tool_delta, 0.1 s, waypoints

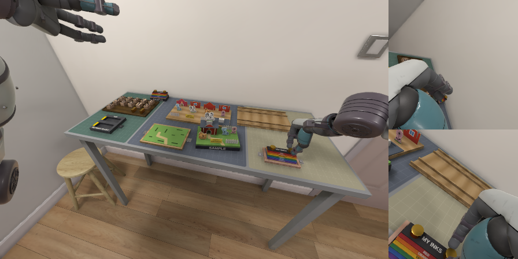R 390 404 401, -1 100 -1, 15 1 99, 5, tips 21 39 153, 24 76 155, 9 54 84. L -227 8 443, 72 21 66, 69 -33 -64, 119, tips 21 14 152, 30 -130 154, 6 -130 154. Base. Camera 454, 0 62 79, 100 0 0

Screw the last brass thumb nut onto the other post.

R501499501500498523495t501505499i501495499m500500500 L500500500t500500500 B500500500
